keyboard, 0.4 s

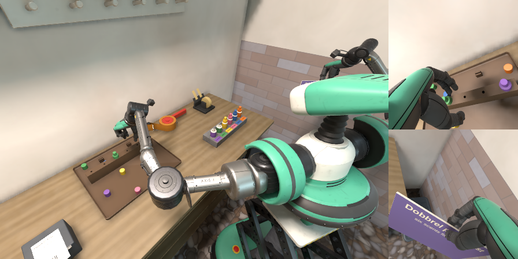R 681 375 855, 0 100 0, -1 0 100, 0, tips 16 39 124, 24 52 126, 7 52 126, -10 43 56, -22 42 51. L -295 557 618, 1 100 -1, 90 -1 -44, 42, tips 15 -18 124, 24 -75 125, 6 -76 125, -10 -40 66, -21 -39 60. Base. Camera 717, 1 63 77, 100 -2 0

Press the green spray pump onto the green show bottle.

L> a70 f30 s33 q3 x1
